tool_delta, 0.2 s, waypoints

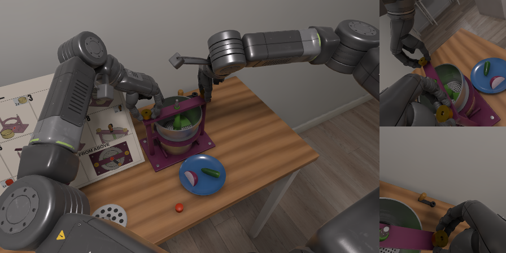R 57 480 554, 0 100 -1, -10 1 100, 19, tips 13 30 124, 23 66 125, 6 64 124, -11 43 56, -22 42 51. L -102 480 469, 0 100 0, -92 0 -40, 19, tips 19 -30 124, 24 -63 125, 6 -64 124, -10 -41 58, -21 -41 52. Base. Camera 666, 2 75 67, 100 -2 0

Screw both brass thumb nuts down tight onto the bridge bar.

R501502500499500502485t504515495i499495499m500493498r501499501l500500500 L497499499500500501485t496485496i499507498m500507498r500500500l500500500 B500500500
